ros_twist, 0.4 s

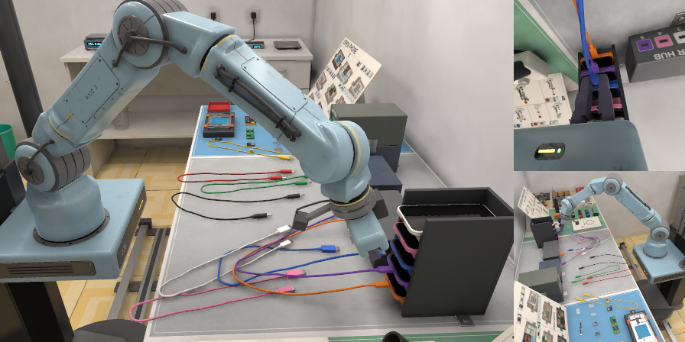R 670 -267 112, 42 0 -91, 0 100 0, 10. Base. Camera 461 -761 532, 4 87 -48, 100 -4 0

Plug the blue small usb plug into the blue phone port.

twist: {linear: {x: 0.031, y: -0.006, z: 0.003}, angular: {x: 0.00, y: 0.00, z: 0.00}}
gripper: {position: 0.000}
cmd_vel: {linear: {x: 0.000, y: 0.000}, angular: {z: 0.000}}
